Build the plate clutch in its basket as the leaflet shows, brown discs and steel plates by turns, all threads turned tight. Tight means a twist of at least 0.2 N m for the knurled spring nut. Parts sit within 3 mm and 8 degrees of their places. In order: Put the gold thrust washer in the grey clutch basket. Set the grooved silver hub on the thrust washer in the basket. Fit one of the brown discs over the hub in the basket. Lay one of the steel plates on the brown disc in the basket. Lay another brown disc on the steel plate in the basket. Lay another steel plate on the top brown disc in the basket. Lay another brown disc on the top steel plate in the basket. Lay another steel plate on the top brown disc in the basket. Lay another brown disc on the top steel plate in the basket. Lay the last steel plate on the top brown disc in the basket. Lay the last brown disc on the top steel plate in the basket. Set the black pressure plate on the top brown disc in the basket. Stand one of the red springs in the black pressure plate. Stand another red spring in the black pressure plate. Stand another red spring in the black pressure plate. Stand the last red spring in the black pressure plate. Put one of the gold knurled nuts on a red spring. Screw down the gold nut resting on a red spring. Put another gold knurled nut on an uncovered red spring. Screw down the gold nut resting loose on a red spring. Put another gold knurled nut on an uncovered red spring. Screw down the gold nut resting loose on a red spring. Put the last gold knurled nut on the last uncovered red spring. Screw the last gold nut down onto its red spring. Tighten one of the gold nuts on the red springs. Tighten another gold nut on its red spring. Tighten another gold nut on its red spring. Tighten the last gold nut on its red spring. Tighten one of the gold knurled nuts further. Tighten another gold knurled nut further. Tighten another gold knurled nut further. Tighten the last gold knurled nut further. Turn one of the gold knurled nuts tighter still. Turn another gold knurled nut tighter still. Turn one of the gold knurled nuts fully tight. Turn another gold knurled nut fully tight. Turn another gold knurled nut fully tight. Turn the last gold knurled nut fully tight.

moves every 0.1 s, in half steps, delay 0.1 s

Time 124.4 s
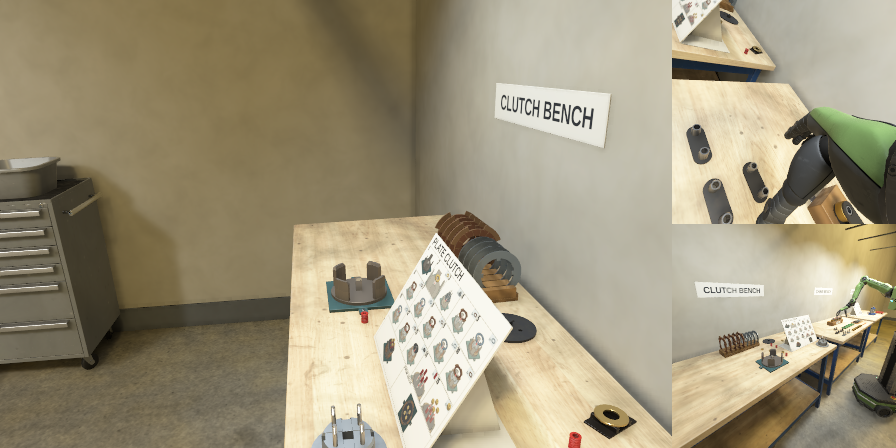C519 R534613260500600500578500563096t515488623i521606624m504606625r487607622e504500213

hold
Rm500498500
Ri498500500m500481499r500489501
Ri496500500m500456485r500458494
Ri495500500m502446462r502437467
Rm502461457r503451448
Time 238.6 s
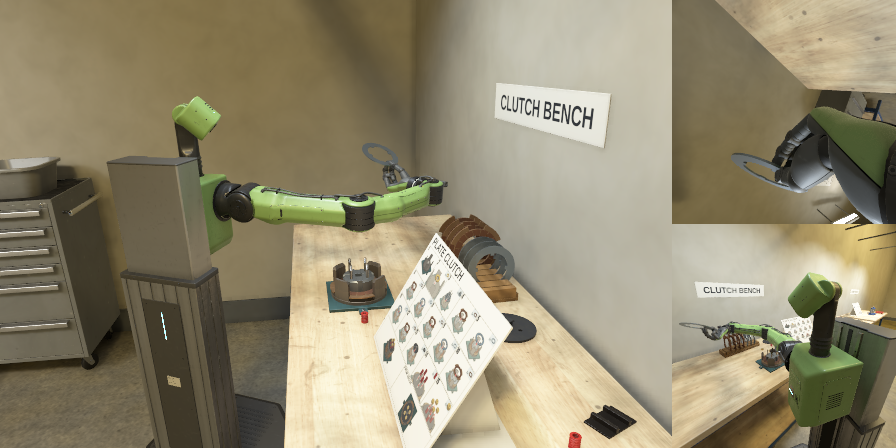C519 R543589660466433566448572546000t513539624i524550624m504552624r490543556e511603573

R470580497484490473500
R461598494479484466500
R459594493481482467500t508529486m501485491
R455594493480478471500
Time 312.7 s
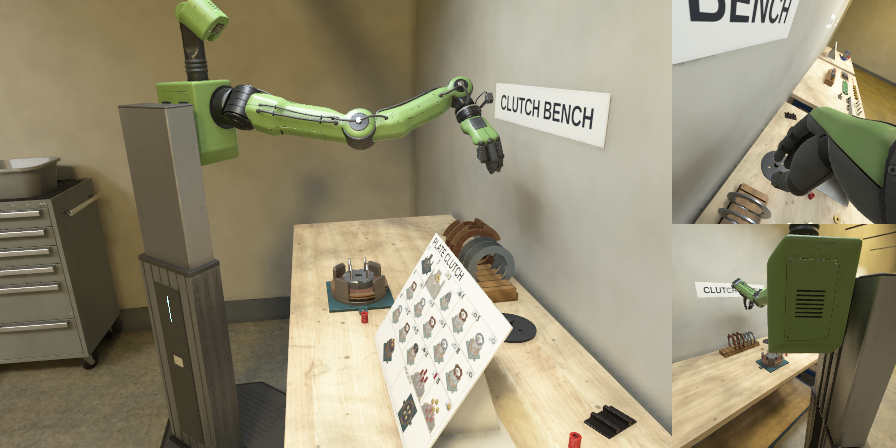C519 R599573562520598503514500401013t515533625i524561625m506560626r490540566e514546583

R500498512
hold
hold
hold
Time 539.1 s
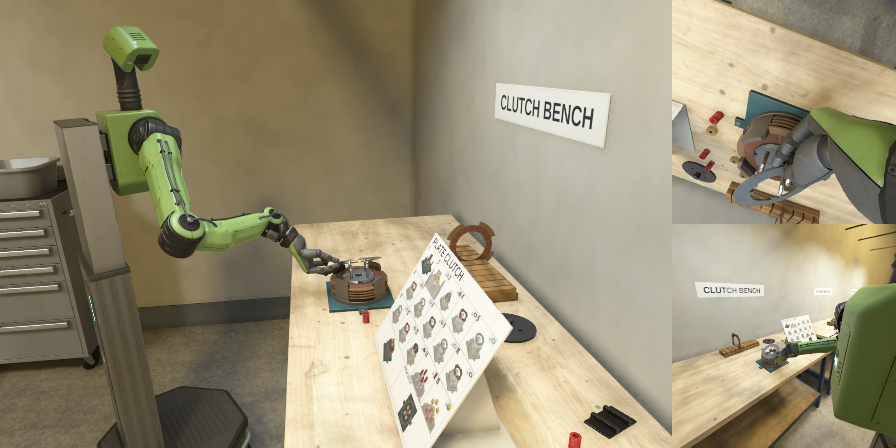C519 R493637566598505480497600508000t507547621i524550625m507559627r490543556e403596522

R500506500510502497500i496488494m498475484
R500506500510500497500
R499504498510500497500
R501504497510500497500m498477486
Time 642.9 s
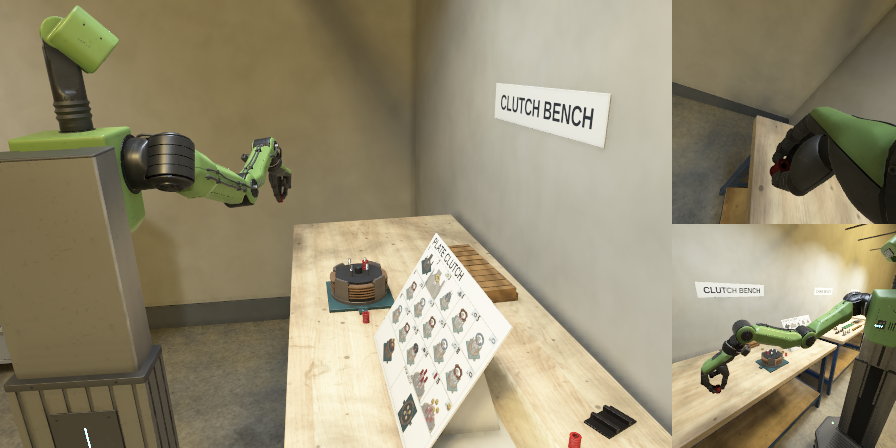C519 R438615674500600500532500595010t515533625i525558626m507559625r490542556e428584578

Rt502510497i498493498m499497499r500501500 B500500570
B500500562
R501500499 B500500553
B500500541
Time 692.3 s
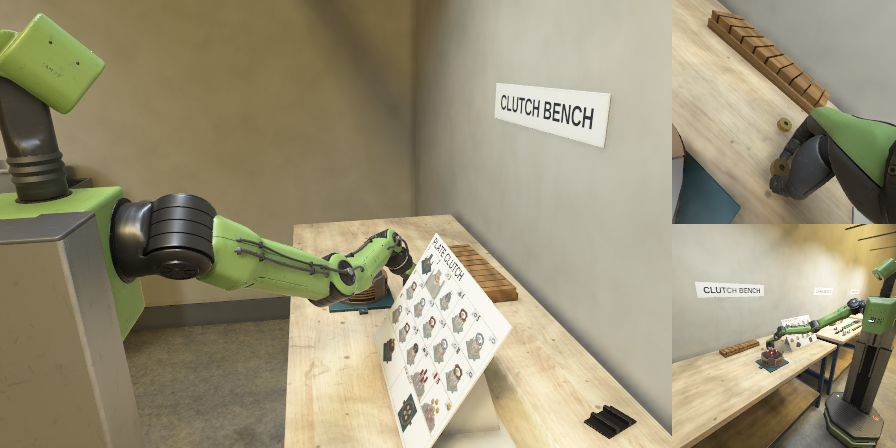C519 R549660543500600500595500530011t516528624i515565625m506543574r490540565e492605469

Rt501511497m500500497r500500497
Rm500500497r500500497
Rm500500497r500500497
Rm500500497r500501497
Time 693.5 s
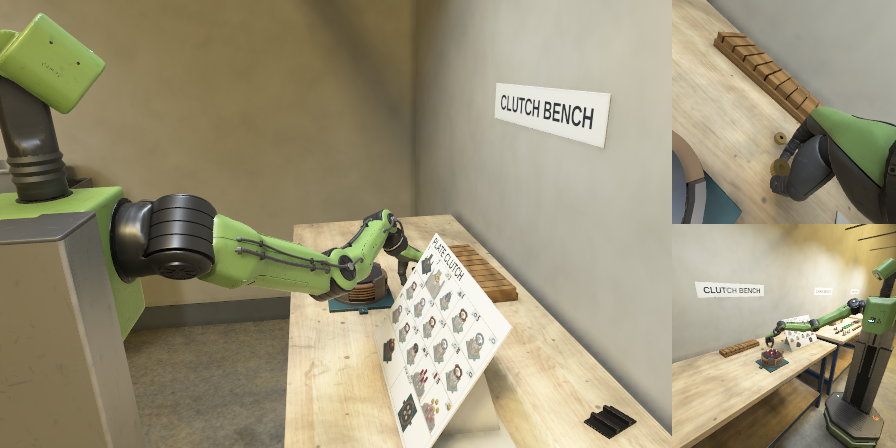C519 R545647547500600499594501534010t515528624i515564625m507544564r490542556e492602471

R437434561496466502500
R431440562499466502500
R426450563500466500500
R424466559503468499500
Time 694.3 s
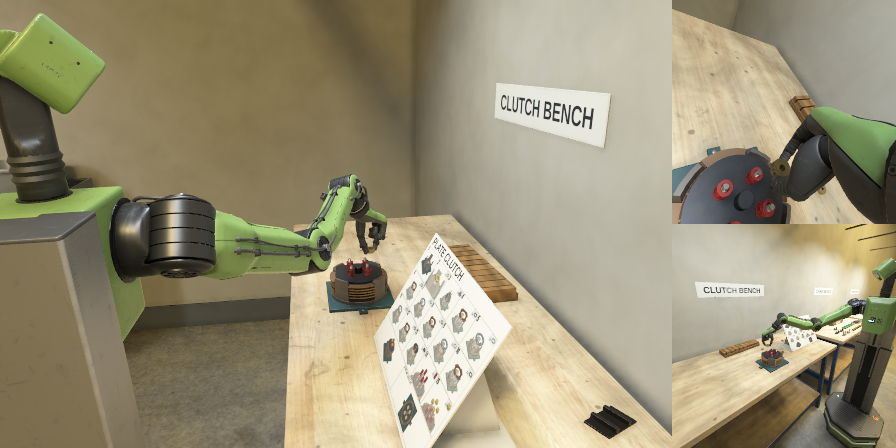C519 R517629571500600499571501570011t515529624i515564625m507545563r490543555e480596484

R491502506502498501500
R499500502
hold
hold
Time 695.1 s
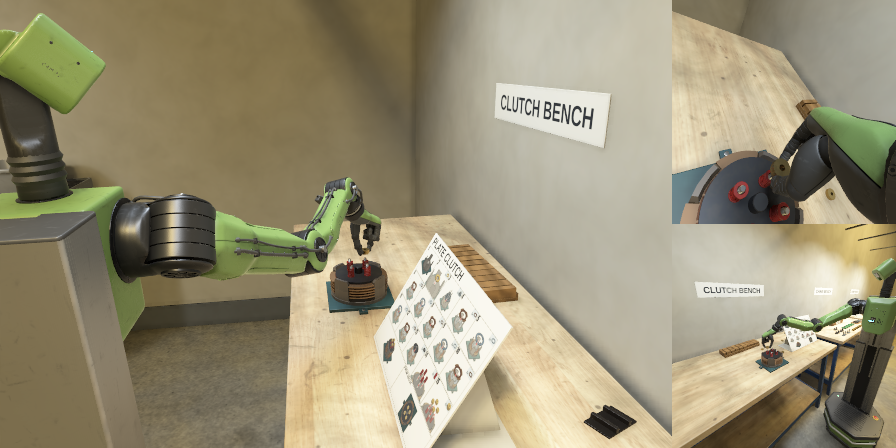C519 R515631573500600500569500572011t515529624i515564625m507545563r490543555e478596485

R501512498
R500510500
R500510500
R498510499
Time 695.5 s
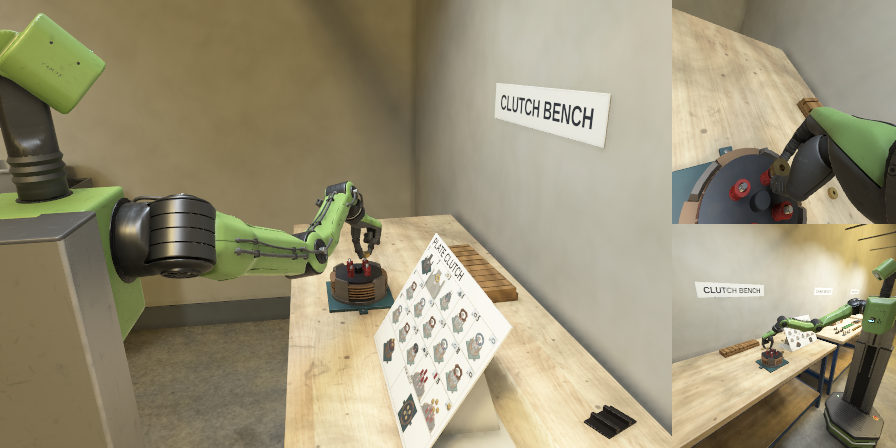C519 R515633573500600500570500572011t515529624i515564625m507545563r490543555e478597485

R498510499
R500510500
hold
Ri501491498
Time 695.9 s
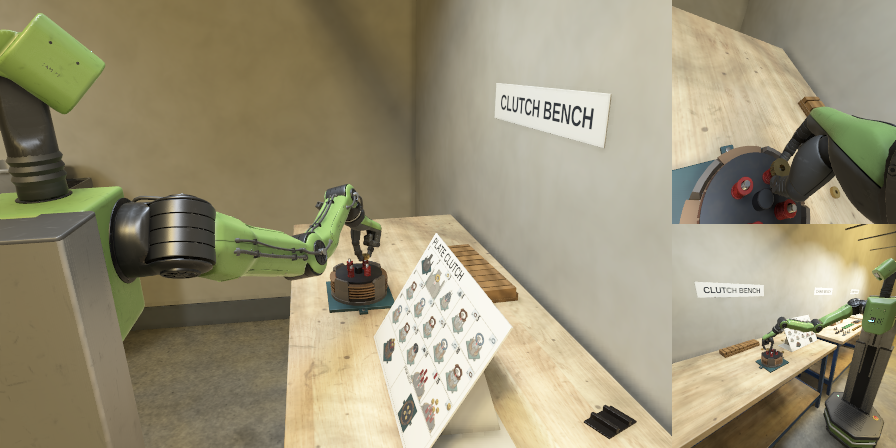C519 R515635572500600500570500572011t515528624i515563625m507545563r490543555e478598484

hold
hold
Rt501505499i501495499
Rt500499500i500500499
Rt500498500i500501500
Rt500498500i500502500
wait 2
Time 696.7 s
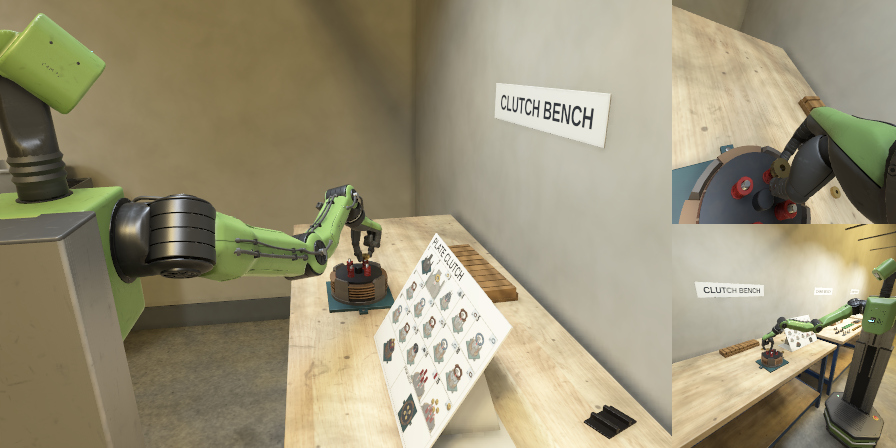C519 R515635573500600500570500572015t515525624i515566625m507545563r490543555e478598484

R498492499
R500480500
R500472500i500502500m500499503r500499503
R500470500m500499506r500499505
R498478499i500502500m500500506r500499505
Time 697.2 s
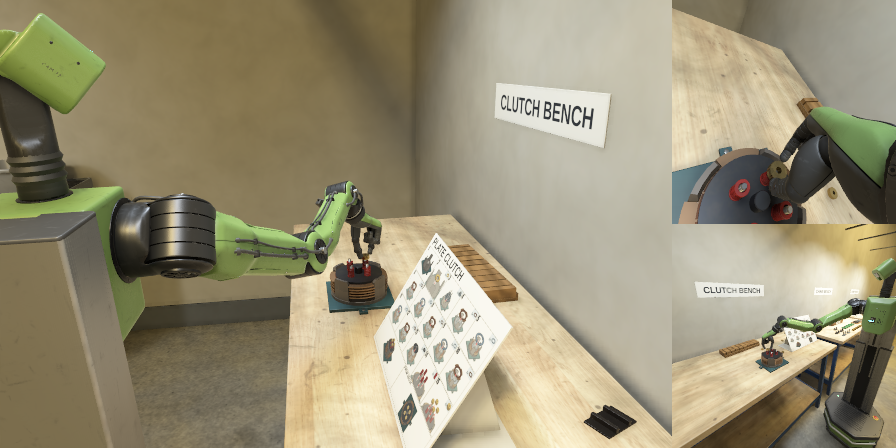C519 R515632573500600500570500572015t515525624i515566625m507544564r490543556e478597485

R500488500m500500506r500499505
Rm500500505r500499505
Rm500499504r500499504
Rm500500502r500499503
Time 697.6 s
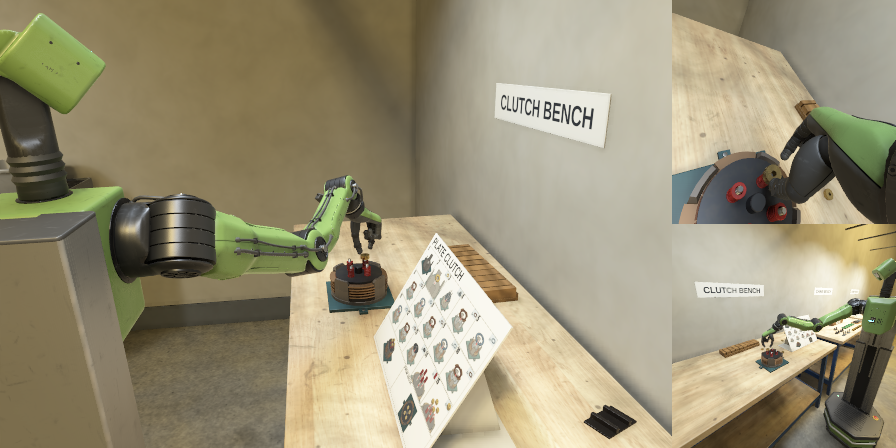C519 R515629573500600500570500572016t515525624i515569625m507544571r490541563e478596485

Rt500491500i500509500m500500502
Rt500483500i500517500
Rt500476500i500523500
Rt500474500i500521500
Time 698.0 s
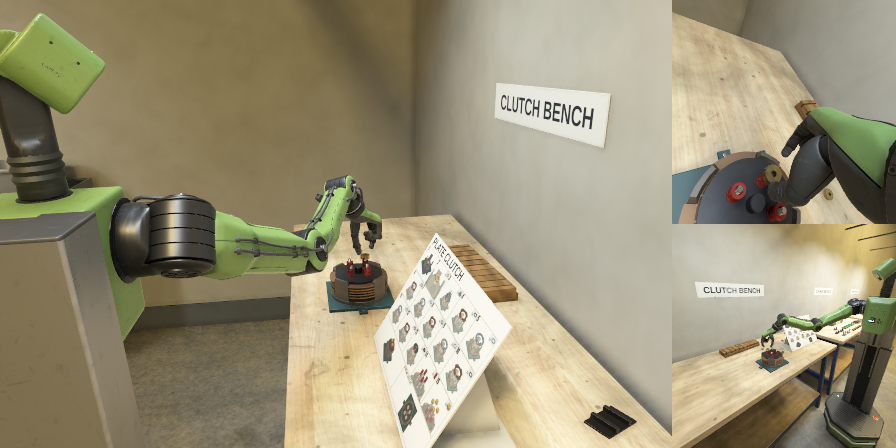C519 R515629572500600500570500572029t515517624i515578625m507543574r490540566e478596485

Rt500479499i500520498
hold
hold
hold
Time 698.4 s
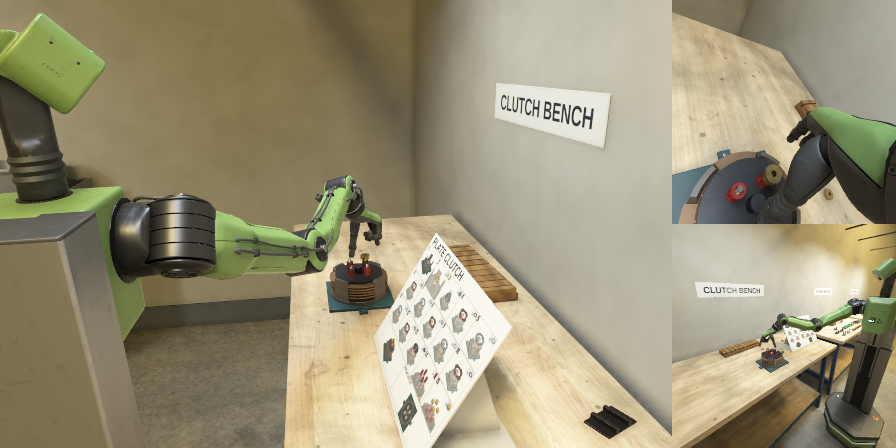C519 R515629572500600500570500572070t515489623i515604624m507543575r490540566e478596485

hold
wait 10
R485506487500502500500
R472512477500504500500
R467518470
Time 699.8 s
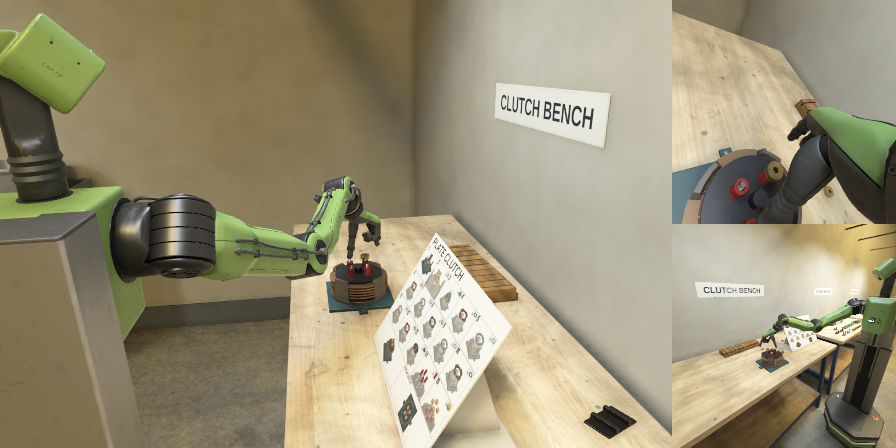C519 R513630571500600500570500571071t515488623i515605624m507543575r490540566e478597484

R470520473500502500500
R480528484
R491530492
R496522488500502500500
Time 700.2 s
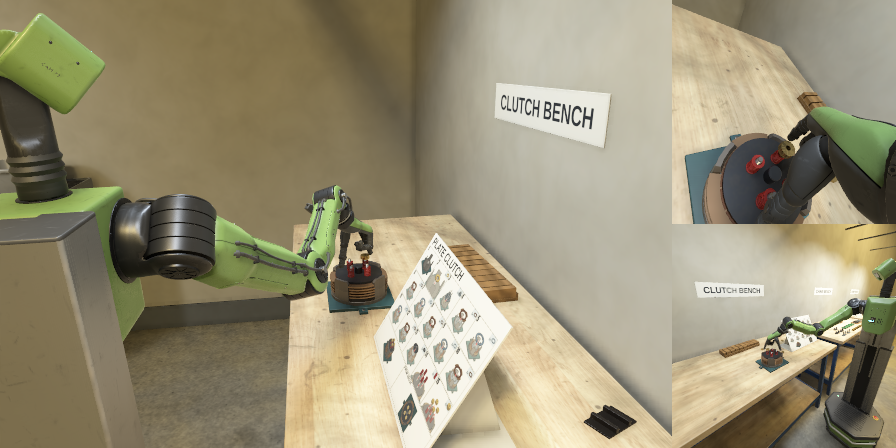C519 R508635566501600500571500570071t515488623i515605624m507543575r490540566e478606479

R495508479500504500500
R492502476500506500500
R493502478i499495502
R492500480i499492503
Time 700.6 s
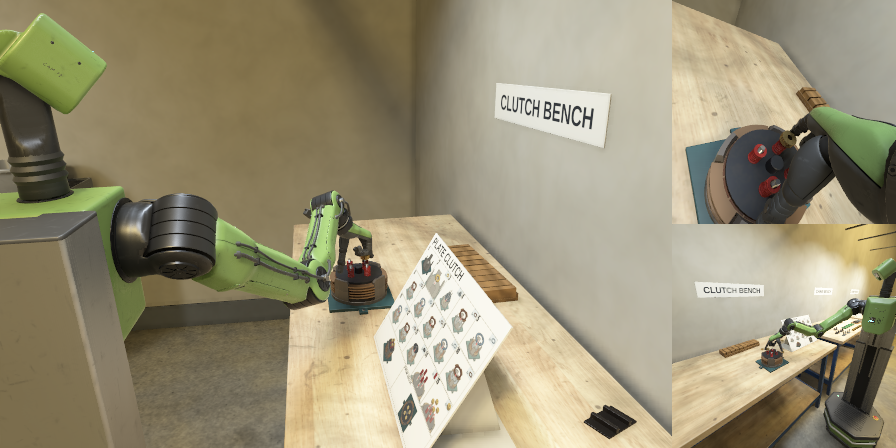C519 R507637563501600500573499568075t515488623i516613621m507543575r490540566e479610476

R490500483497502501500i500489505
R486502486i501487505
R484502492i503488505
R481502497500496500500i503493503
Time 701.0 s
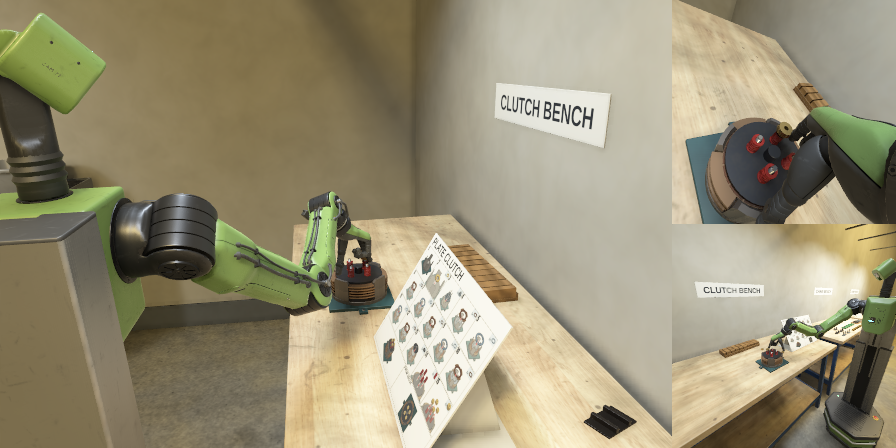C519 R506637559501600500575500567070t515488623i514602625m507543575r490540566e479612473

R483500500i502500500
R485500504500496500500i502502500
R486498507500496500500i500506498
R488498511500496500500i500507498
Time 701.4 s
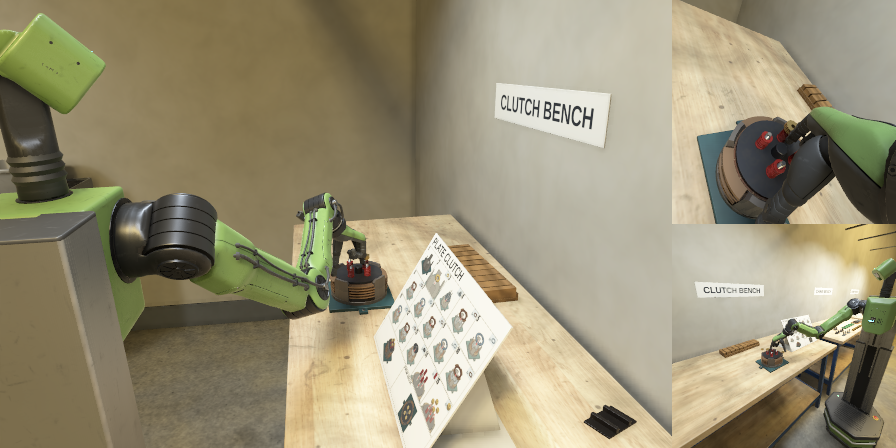C519 R503637559501600500573500568068t515488623i516599626m507543575r490540566e478613473

R490498515500496500500i500507498
R494498515500496500500i500508498
R498498518500496500500i501509497
R503498517i501509497
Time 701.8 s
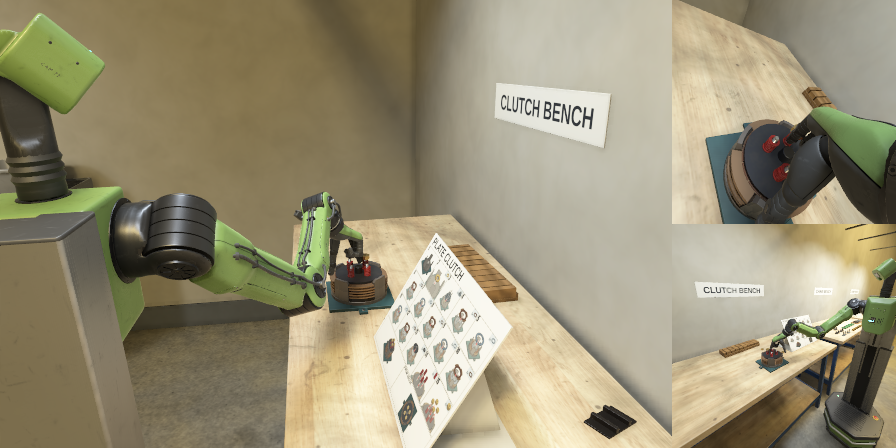C519 R501637561500600499571500571069t515488623i515601625m507543575r490540566e477613474

R509498516501498498500i501510496
R513498513i500511496
R517498511
R518498505i498509496
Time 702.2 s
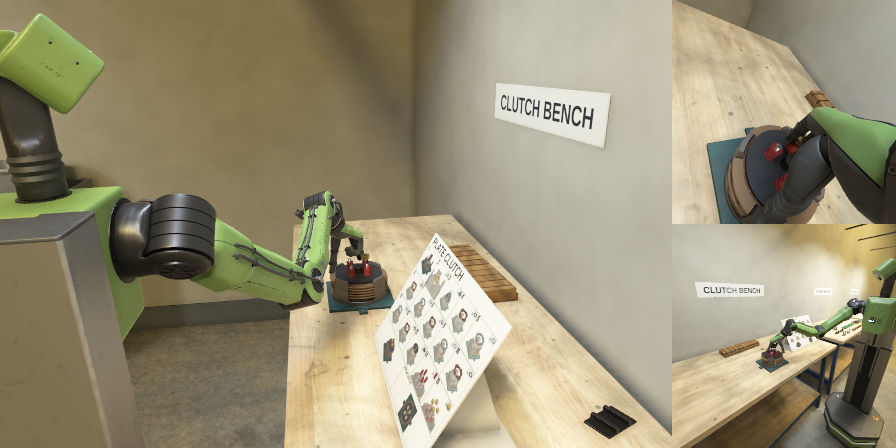C519 R502637565500600499569500572072t515488623i517607624m507543575r490540566e476611476

R519498501500504500500i498504498
R518498495i497501499
R518500491500506500500i497500500
R515500486500506500500i497497501
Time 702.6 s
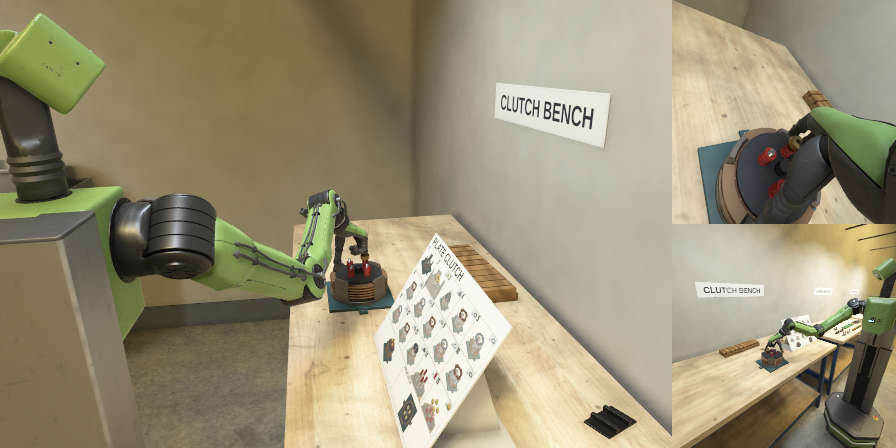C519 R505637565500600499571500571075t515488623i516613621m507543575r490540566e477609477

R510502485500506500500i497494502
R505502482i497492503
R502502479498504499500i497490504
R496502481500504500500i498489504
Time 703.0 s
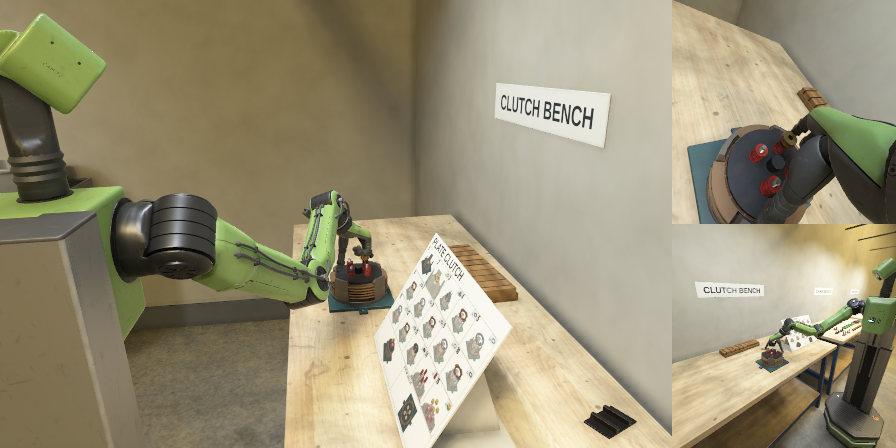C519 R507637563501600500573499568076t515488623i514614620m507543575r490540566e478610476

R491502482i500487505
R486502486i502488505
R484502492i503490504
R482502498i503495502
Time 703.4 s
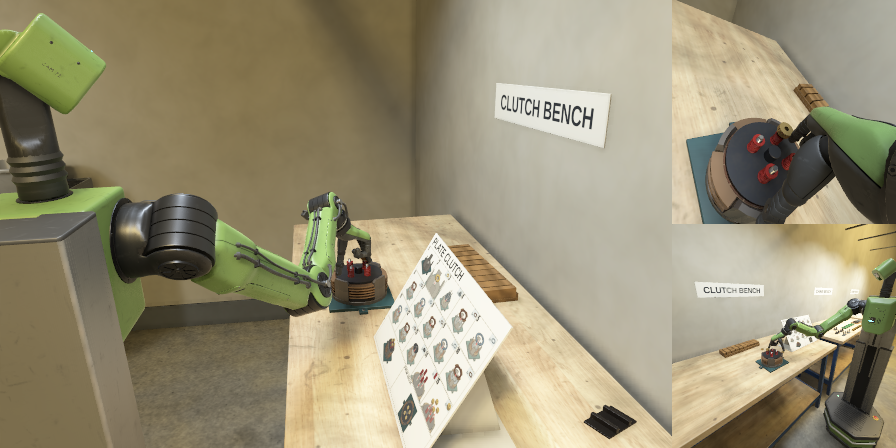C519 R506637559501600500574499567070t515488623i512602624m507543575r490540566e479612473

R483502500499496502500
R483500503i503501500
R483500508500494500500i504502500
R484500513500494500500i504504499
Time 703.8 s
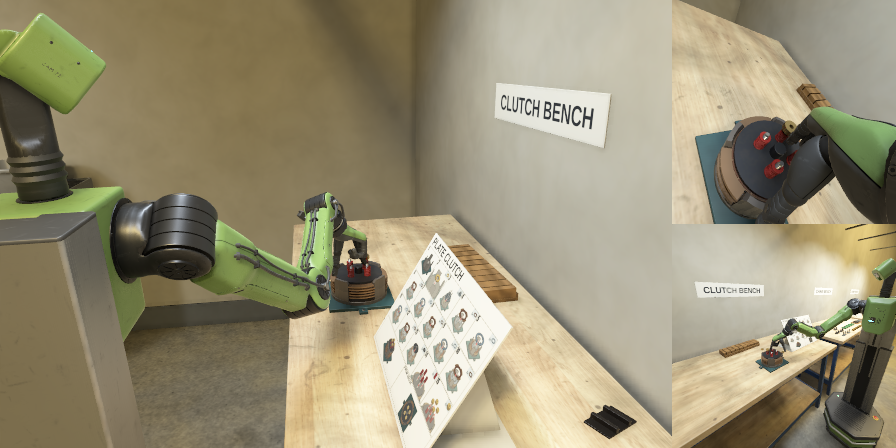C519 R503637559501600500573500568068t515488623i515598626m507543575r490540566e478613473

R488500514500494500500i501506498
R495500514i500507498
R498500513500496500500i500509497
R502498516i500511497
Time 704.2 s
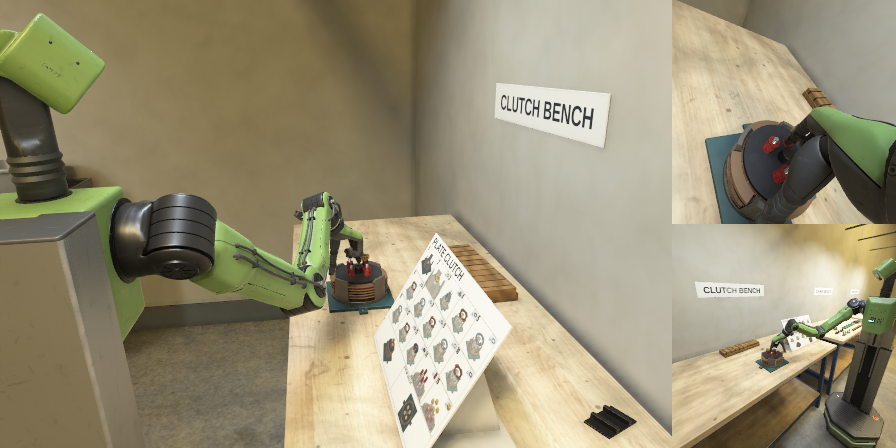C519 R501637562500600500571500571068t515488623i516598626m507543575r490540566e477613474

R508500517i500512496
R512500515i499512496
R516498508i498510496
R519498503i498507497
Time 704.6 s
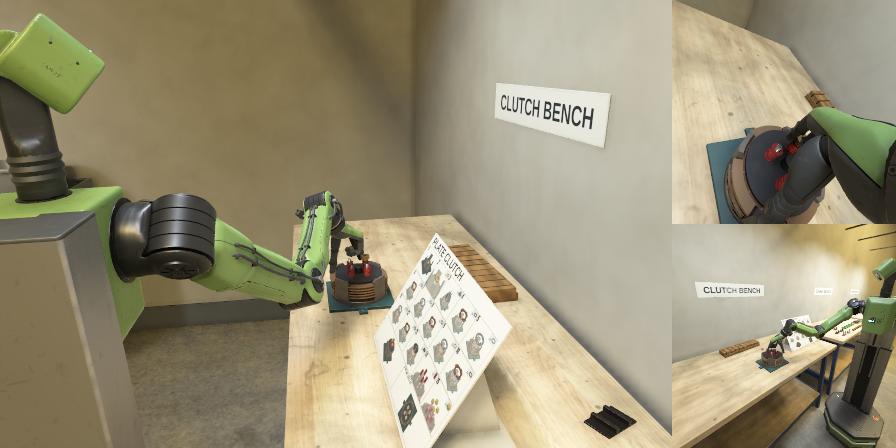C519 R502637565500600500570500572073t515488623i517608623m507543575r490540566e476611476

R517498500500504500500i497504498
R518500495i497502499
R518500491500506500500i497499500
R516500487500506500500i497497501
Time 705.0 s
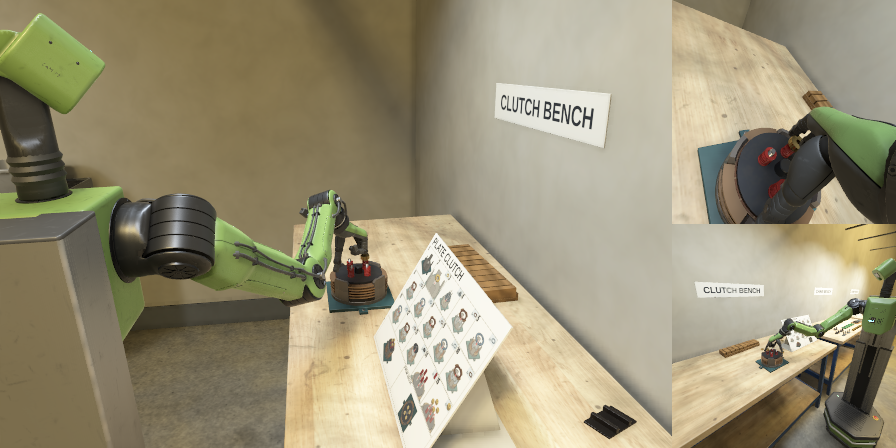C519 R505637565500600500571500571075t515488623i516613621m507543575r490540566e477609477

R511500483500506500500i497495502
R505502482i497493503
R501502481498504499500i498491503
R496502481498504499500i499489504
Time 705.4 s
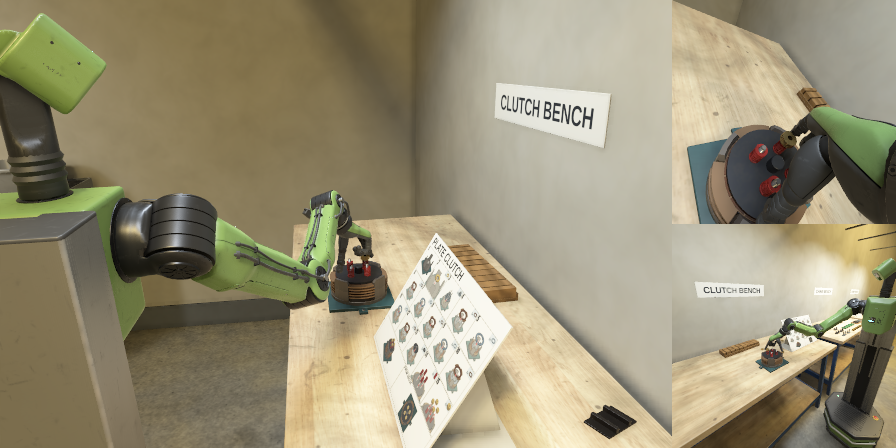C519 R507637563501600500573499569076t515488623i514614620m507543575r490540566e478610476

R492502483500504500500i500488505
R492502487i501489504
Ri502489504
R494502501i503492503
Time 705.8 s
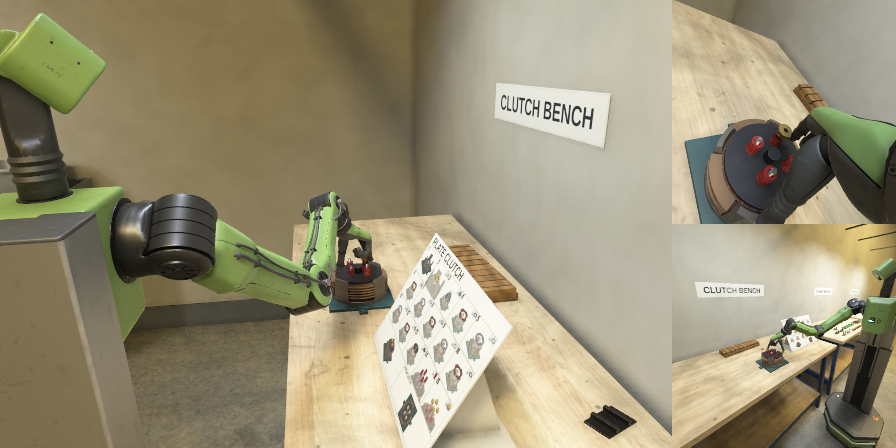C519 R507637560501600500574499567071t515488623i512604624m507543575r490540566e479612473

Ri503497501
Ri503500500
Ri504501500
Ri504501500
R493500500
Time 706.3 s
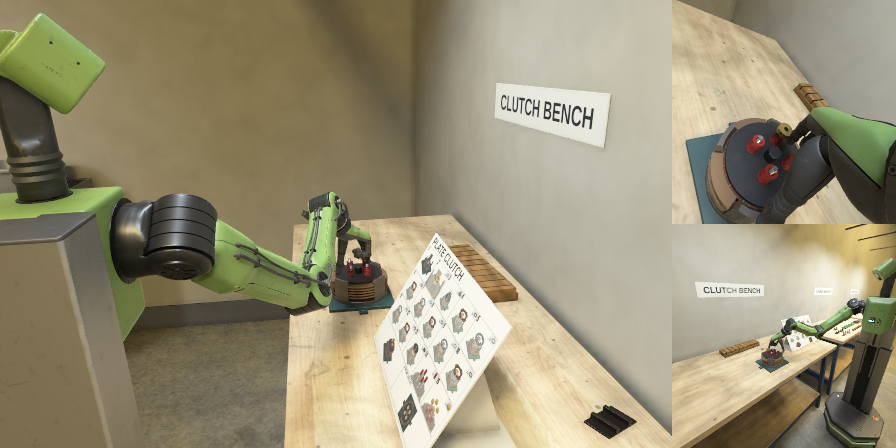C519 R507637560501600500575499567068t515488623i514599625m507543575r490540566e479612473

R488500497i504500500
R484500499i504499501
R480500501500496500500i503498501
R479500505500494500500i503497501
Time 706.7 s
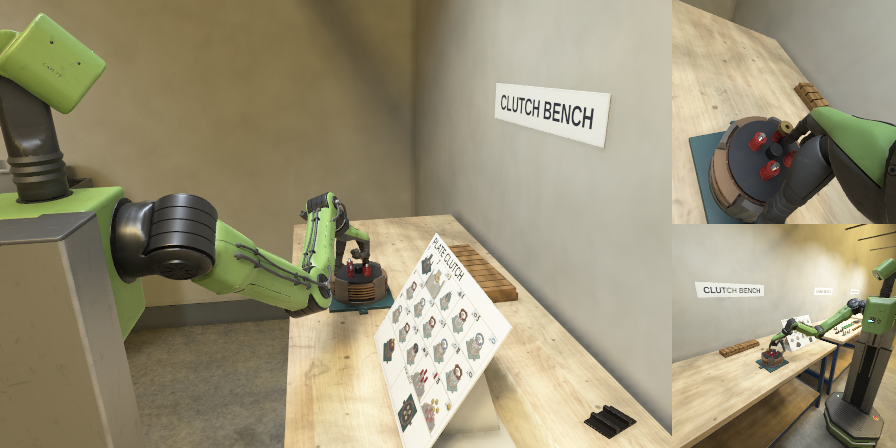C519 R505637559501600500575499567069t515488623i515600625m507543575r490540566e479613473

R480500508500494500500
R482500512500494500500i503499501
R488500514499494502500i501502500
R494500513i498507499
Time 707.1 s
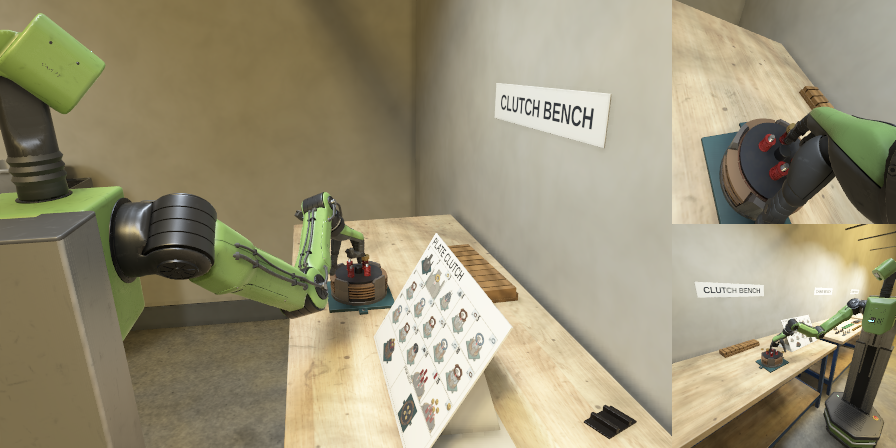C519 R502637560501600500572500569067t515488623i518597626m507543575r490540566e478613473

R495500514500496500500i497508498
R500500514i498509497
R506498516500498500500i499510497
R512498515i499511496
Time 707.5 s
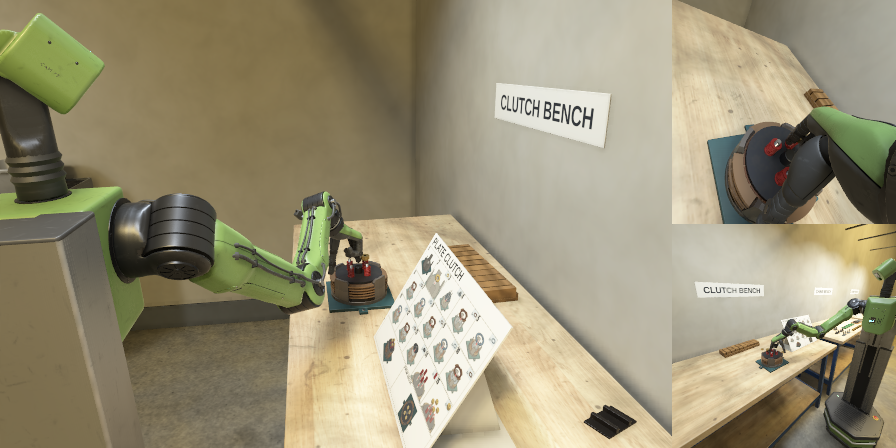C519 R501637563500600499570501571068t515488623i516598626m507543575r490540566e476612475

R517498511i499513495
R518498505i498511496
R522498500501502498500i498510496
R519496496501504498500i497508496
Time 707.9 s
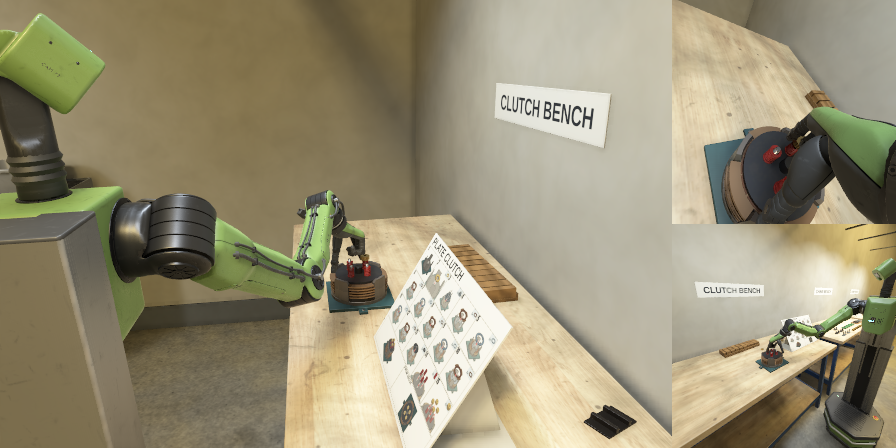C519 R503637565500600499570501572072t515488623i517607623m507543575r490540566e476610477

R520498492501506498500i497503498
R518500488i497499500
R514502483500506500500i497498501
R509502480500506500500i497496501
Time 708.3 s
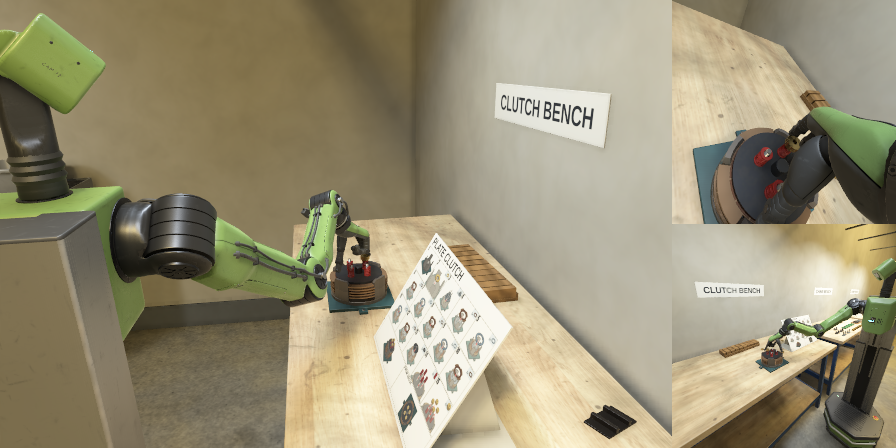C519 R506637565501600500571499570075t515488623i516613621m507543575r490540566e477609477

R505502479500506500500i497494502
R499502480i498492503
R495500482497504501500i499490504
R490502483i500489505
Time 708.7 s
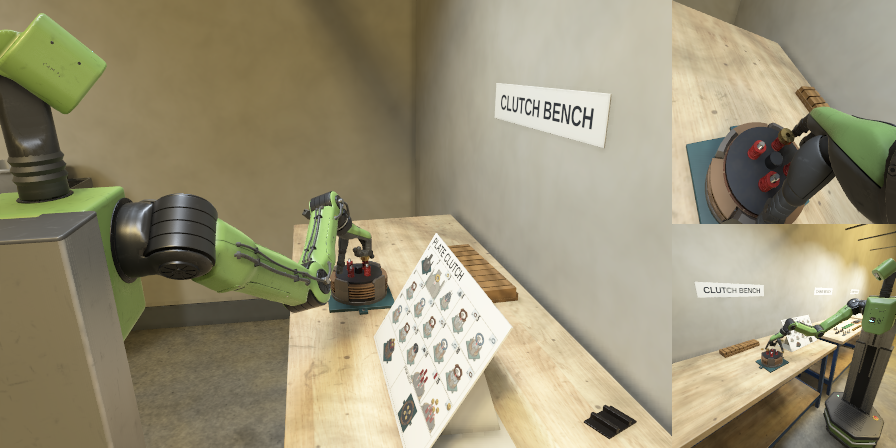C519 R507637562501600500573499568075t515488623i513613620m507543575r490540566e479611475

R487502487i501488505
R484502492500500500500i503489504
R479502498500498500500i504494502
R482502502500496500500
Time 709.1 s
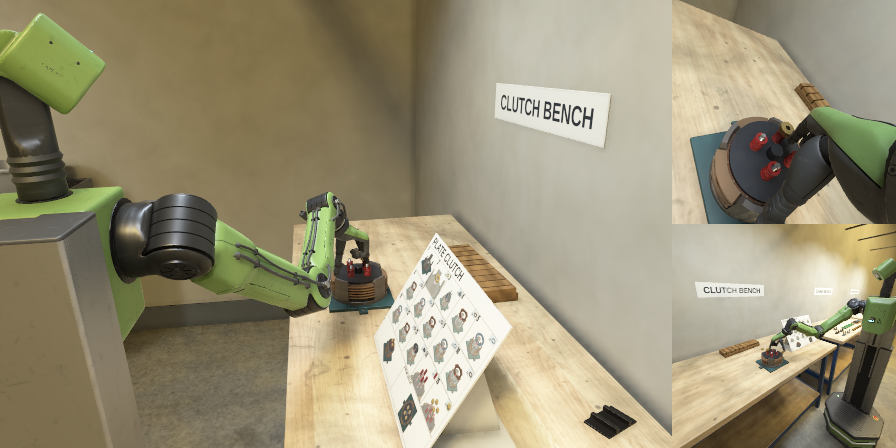C519 R505637559501600500574499567068t515488623i513600625m507543575r490540566e479613473

R486500507500496500500i503501500
R486500510500494500500i504503500
R487500515500494500500i504505499
R490500518500494500500
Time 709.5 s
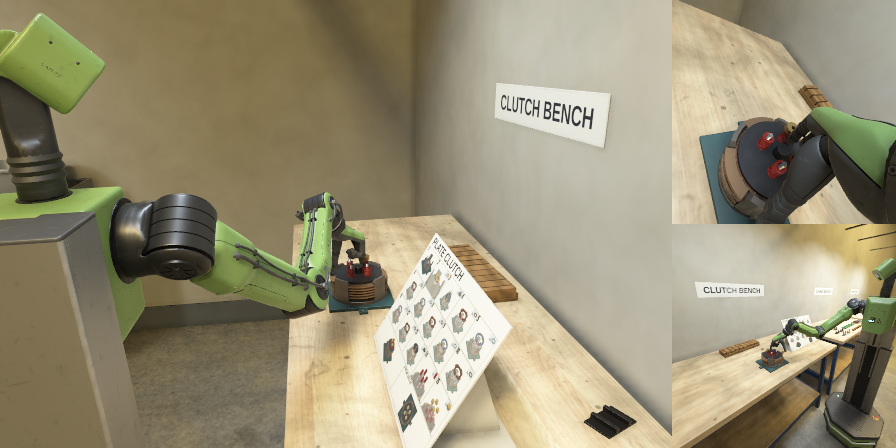C519 R502637560501600500572500569068t515488623i514598626m507543575r490540566e478613473

R495500518i503505499
R500500517500496500500
R505500518
R510500517i500505498
